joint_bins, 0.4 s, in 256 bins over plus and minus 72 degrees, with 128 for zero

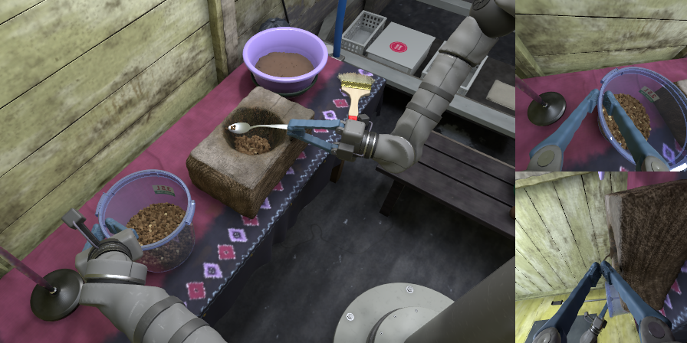R joints 47 32 -116 85 -34 -89 72, 568 -136 156, 98 22 0, -1 0 -100, 0. L joints 38 28 -33 54 -120 40 -48, 763 298 159, 70 -35 -61, -45 -89 0, 9. Camera 306 434 850, 31 -49 -81, -85 -52 -2

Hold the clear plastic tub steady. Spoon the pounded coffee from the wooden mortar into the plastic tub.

123 128 131 128 118 115 136 0 128 128 128 128 128 128 128 0
